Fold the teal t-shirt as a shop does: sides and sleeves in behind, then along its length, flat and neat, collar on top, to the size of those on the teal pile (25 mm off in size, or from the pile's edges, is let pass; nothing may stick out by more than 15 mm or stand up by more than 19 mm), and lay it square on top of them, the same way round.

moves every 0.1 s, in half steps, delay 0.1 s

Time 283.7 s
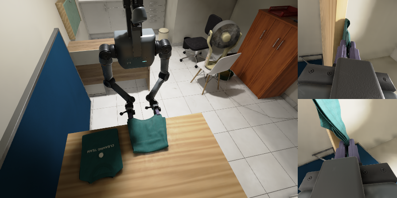C548 R462762425517464408493407535011e403736519 L523763435517464408493407536011e542736545

R500502500502500502497 L500500500502500500497
L500500498
R500500500500500500503 L500500498500500502503
R500500500500500500495 L500500500498500502495
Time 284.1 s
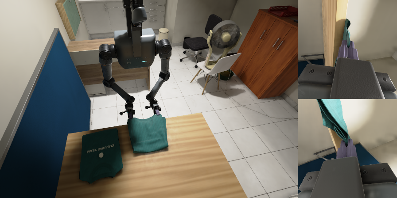C548 R462763425517466407494406533005e402736520 L523763435517466408493406534005e543736546

hold
hold
hold
hold
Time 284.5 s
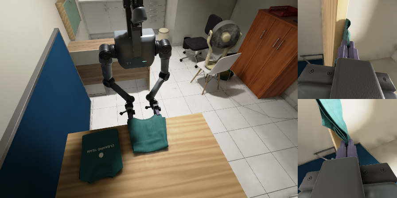C548 R461763425517466407494406533006e402736520 L523763435517465408494406534006e543736546

hold
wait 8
L500500500502500500500
R500496500502500500500 L500498500
R500492500504500501500 L500492500504500501500
